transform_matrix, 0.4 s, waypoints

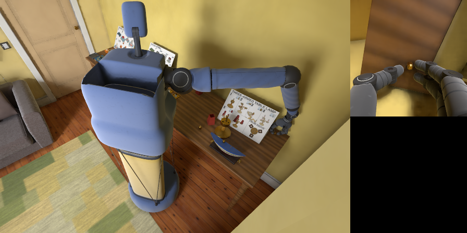R 417 -1032 824, 8 6 -99, 25 97 7, 22, tips 0 -22 176, 15 22 178, -15 22 178. Base. Camera -738 -439 2082, 65 17 -74, 25 -97 0
matrix: -0.964 0.251 0.083 0.417 0.256 0.965 0.056 -1.032 -0.066 0.075 -0.995 0.824; gripper: 0.022; thumb: 0.000 -0.022 0.176; index: 0.015 0.022 0.178; middle: -0.015 0.022 0.178
base: 0.000 0.000 0.000

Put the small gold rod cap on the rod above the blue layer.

matrix: -0.965 0.242 0.100 0.418 0.249 0.967 0.059 -1.038 -0.082 0.082 -0.993 0.827; gripper: 0.014; thumb: 0.000 -0.018 0.177; index: 0.015 0.018 0.178; middle: -0.015 0.016 0.178
